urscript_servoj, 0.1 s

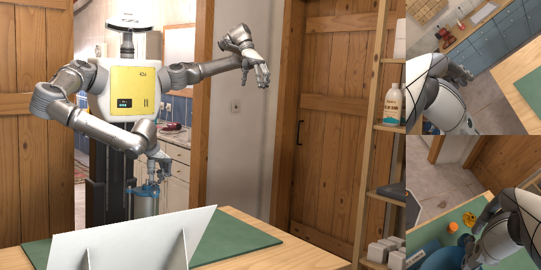R joints 67 49 -85 87 -60 56 99, 526 -89 185, 0 -1 -100, -42 91 -1, 6, tips 17 35 122, 18 68 124, 7 47 80, -11 44 71. L joints 70 97 -40 136 87 -80 61, 521 340 553, 0 0 -100, -100 0 0, 104, tips 9 10 133, 25 -112 135, 7 -113 135, -11 -113 131. Torso joints 928. Base. Camera 1878 -830 626, -81 56 -16, 56 83 4
servoj([1.1638, 0.8630, -1.4821, 1.5238, -1.0447, 0.9752, 1.7262]) # right
rq_move(241) # right
set_thumb([0.017, 0.035, 0.122]) # right
set_index([0.018, 0.068, 0.124]) # right
set_middle([0.007, 0.047, 0.080]) # right
set_ring([-0.011, 0.044, 0.071]) # right
servoj([1.2189, 1.7003, -0.7022, 2.3716, 1.5150, -1.3882, 1.0718]) # left
rq_move(0) # left
set_thumb([0.009, 0.010, 0.133]) # left
set_index([0.025, -0.112, 0.135]) # left
set_middle([0.007, -0.113, 0.135]) # left
set_ring([-0.011, -0.113, 0.131]) # left
set_torso([0.928])
set_base([0.000, 0.000, 0.0000])

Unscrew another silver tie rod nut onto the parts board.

servoj([1.1629, 0.9599, -1.5325, 1.6700, -1.1623, 0.6687, 2.1519]) # right
rq_move(236) # right
set_thumb([0.017, 0.034, 0.122]) # right
set_index([0.018, 0.067, 0.123]) # right
servoj([1.2200, 1.6968, -0.7032, 2.3705, 1.5126, -1.3912, 1.0724]) # left
set_base([0.000, 0.000, -0.0002])
